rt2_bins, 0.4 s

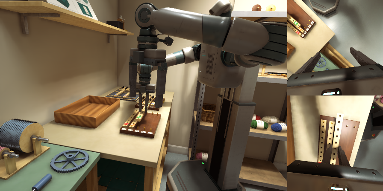R 530 43 867, 0 -1 -100, -93 38 0, 23. L 603 460 1065, 0 0 -100, -50 87 0, 128. Base. Camera 708 1022 1229, -17 -95 -26, -99 16 5

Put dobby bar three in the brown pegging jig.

0 128 136 125 128 128 128 228 128 128 128 128 128 128 0 128 128 128
